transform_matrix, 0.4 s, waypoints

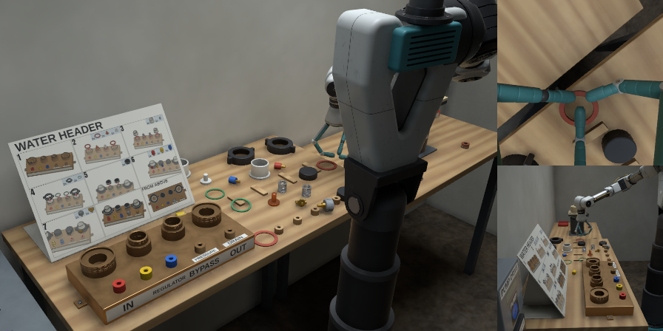R 525 -368 12, -4 -6 -100, -51 86 -3, 16, tips 0 -14 165, 13 8 165, -13 7 165. Base. Camera -590 666 787, 75 -46 -47, -52 -85 1
matrix: -0.861 -0.507 -0.041 0.525 -0.504 0.861 -0.060 -0.368 0.066 -0.031 -0.997 0.012; gripper: 0.016; thumb: 0.000 -0.014 0.165; index: 0.013 0.008 0.165; middle: -0.013 0.007 0.165
base: 0.000 0.000 0.000

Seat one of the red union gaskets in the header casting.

matrix: -0.861 -0.508 -0.038 0.526 -0.505 0.861 -0.061 -0.368 0.064 -0.033 -0.997 0.005; gripper: 0.024; thumb: 0.000 -0.018 0.167; index: 0.016 0.009 0.168; middle: -0.016 0.009 0.168
